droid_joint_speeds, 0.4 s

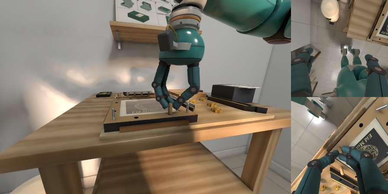R joints 95 77 -49 141 95 -95 52, 364 -180 861, 7 3 -100, 82 57 7, 1, tips 0 -9 146, 12 13 147, -12 5 145. L joints 149 83 -76 120 -50 104 -15, 359 192 1069, 0 0 -100, 0 -100 0, 126, tips 0 75 145, 12 -74 147, -12 -74 147. Torso joints 353. Base. Camera 178 -35 926, 91 -36 -22, -37 -93 0

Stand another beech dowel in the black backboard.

[0.08, 0.05, 0.08, -0.27, 0.14, -0.09, -0.27, 0.88, 0.000, -0.016, 0.001, 0.000, 0.008, 0.001, 0.000, 0.018, 0.002, 0.00, 0.00, 0.00, 0.00, 0.00, 0.00, 0.00, 0.00, 0.000, 0.000, 0.000, 0.000, 0.000, 0.000, 0.000, 0.000, 0.000, 0.000, 0.000, 0.000, 0.000]
